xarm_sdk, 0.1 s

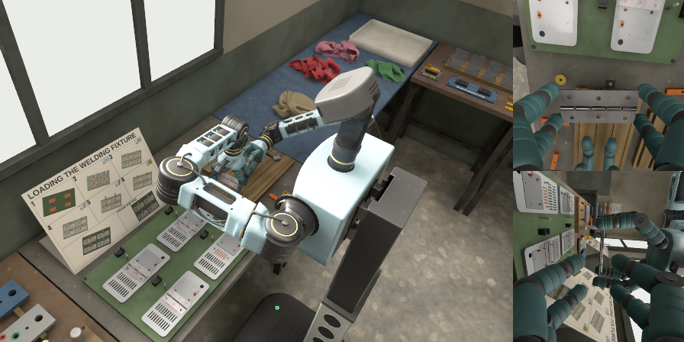R 403 -104 165, -6 100 -5, -7 5 100, 25, tips 19 -21 131, 19 21 131, -19 20 131, -19 -20 131. L 395 -25 168, 0 0 -100, 100 9 0, 77, tips 19 46 131, 19 -47 131, -19 -46 131, -19 47 132. Base. Camera -126 741 1139, 35 -62 -70, -81 -57 10
right.set_servo_cartesian([403.1, -103.9, 165.0, 93.1, 4.0, -176.4])
right.set_gripper_position(191)
right.move_thumb(18.9, -20.6, 130.7)
right.move_index(18.6, 20.7, 130.9)
right.move_middle(-18.6, 20.4, 131.1)
right.move_ring(-18.6, -20.4, 131.3)
left.set_servo_cartesian([395.4, -24.6, 168.4, 179.8, 0.0, 95.2])
left.set_gripper_position(584)
left.move_thumb(18.6, 46.4, 130.8)
left.move_index(18.6, -46.5, 131.4)
left.move_middle(-18.6, -46.5, 131.3)
left.move_ring(-18.6, 46.6, 131.6)
base.move(0.0, 0.0, 0.0)

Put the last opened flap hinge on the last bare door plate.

right.set_servo_cartesian([411.7, -154.6, 166.6, 110.5, 16.8, -156.1])
right.set_gripper_position(193)
right.move_thumb(18.9, -21.1, 130.7)
right.move_index(18.6, 21.7, 130.8)
right.move_middle(-18.6, 20.7, 131.0)
right.move_ring(-18.6, -20.7, 130.9)
left.set_servo_cartesian([370.7, 23.7, 156.2, 179.8, -0.1, 93.9])
left.set_gripper_position(470)
left.move_thumb(18.6, 44.1, 131.0)
left.move_index(18.6, -43.4, 132.0)
left.move_middle(-18.6, -42.6, 131.7)
left.move_ring(-18.6, 43.0, 131.9)
base.move(-0.1, 0.0, 0.0)
